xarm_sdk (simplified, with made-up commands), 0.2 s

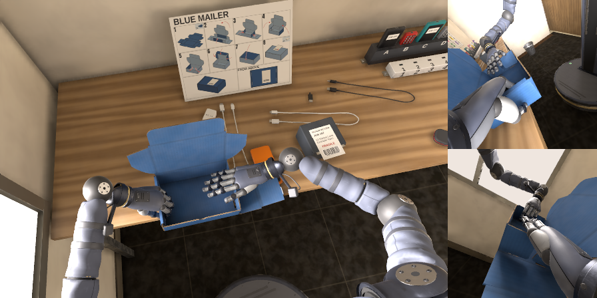R 468 -44 816, -10 49 -86, 23 86 46, 30, tips 56 103 74, 27 143 97, 4 154 102, -17 145 98, -40 125 83. L 493 190 835, -14 -7 -99, 22 97 -10, 3, tips 16 -45 120, 20 -64 124, 4 -62 124, -12 -62 120, -28 -64 109. Base. Camera 189 93 1777, 42 -16 -89, -37 -93 -1
right.set_servo_cartesian([467.7, -43.6, 815.9, 151.8, -11.7, 171.2])
right.set_gripper_position(266)
right.move_thumb(56.0, 103.5, 74.3)
right.move_index(26.7, 143.3, 96.6)
right.move_middle(4.3, 153.7, 102.1)
right.move_ring(-17.4, 144.7, 97.7)
right.move_little(-40.4, 124.6, 83.3)
left.set_servo_cartesian([493.3, 190.3, 834.8, -174.2, -6.8, 166.3])
left.set_gripper_position(22)
left.move_thumb(16.0, -45.4, 119.8)
left.move_index(19.7, -63.6, 124.0)
left.move_middle(3.6, -62.2, 124.3)
left.move_ring(-12.1, -62.3, 120.3)
left.move_little(-27.9, -63.6, 109.2)
base.move(0.0, 0.0, 0.0)

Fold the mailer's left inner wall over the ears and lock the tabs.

right.set_servo_cartesian([467.7, -43.4, 814.8, 151.8, -12.0, 171.2])
right.set_gripper_position(268)
right.move_thumb(56.5, 103.2, 74.3)
right.move_index(26.8, 143.3, 96.5)
right.move_middle(4.4, 152.9, 102.8)
right.move_ring(-17.5, 144.6, 97.8)
right.move_little(-40.1, 123.4, 84.5)
left.set_servo_cartesian([492.9, 190.9, 836.8, -173.5, -11.9, 166.0])
left.set_gripper_position(0)
left.move_thumb(19.4, -70.7, 105.4)
left.move_index(19.6, -44.1, 116.8)
left.move_middle(4.2, -50.0, 119.7)
left.move_ring(-12.0, -60.1, 119.5)
left.move_little(-27.8, -62.0, 109.2)
